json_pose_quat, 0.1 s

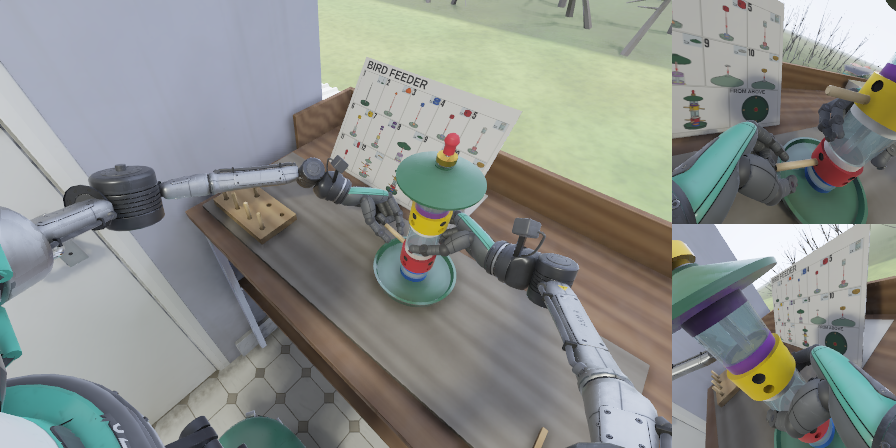R 582 -1 1074, -48 79 -39, 85 52 0, 42, tips 15 15 124, 24 71 125, 7 75 124, -11 44 55, -22 42 50. L 609 65 1004, -18 -79 -59, -98 20 3, 11, tips 15 -28 124, 15 -65 126, 6 -43 74, -10 -40 66, -21 -39 60. Base. Camera 200 -159 1538, 48 47 -74, 69 -73 -1
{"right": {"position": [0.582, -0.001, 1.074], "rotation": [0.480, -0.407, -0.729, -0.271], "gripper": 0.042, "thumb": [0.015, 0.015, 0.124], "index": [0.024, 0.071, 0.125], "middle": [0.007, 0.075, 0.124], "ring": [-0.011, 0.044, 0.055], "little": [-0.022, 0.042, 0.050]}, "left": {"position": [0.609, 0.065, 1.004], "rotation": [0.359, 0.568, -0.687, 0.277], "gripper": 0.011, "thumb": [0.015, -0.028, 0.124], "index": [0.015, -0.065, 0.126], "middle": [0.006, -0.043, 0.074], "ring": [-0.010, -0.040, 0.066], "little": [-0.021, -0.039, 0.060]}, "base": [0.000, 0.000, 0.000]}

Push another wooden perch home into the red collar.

{"right": {"rotation": [0.480, -0.406, -0.728, -0.271], "gripper": 0.027, "thumb": [0.013, 0.051, 0.114], "index": [0.022, 0.054, 0.120], "middle": [0.007, 0.059, 0.119], "ring": [-0.010, 0.043, 0.056], "little": [-0.022, 0.042, 0.051]}, "left": {"position": [0.607, 0.066, 1.005], "rotation": [0.352, 0.588, -0.667, 0.291], "thumb": [0.015, -0.029, 0.124], "index": [0.015, -0.066, 0.126]}}
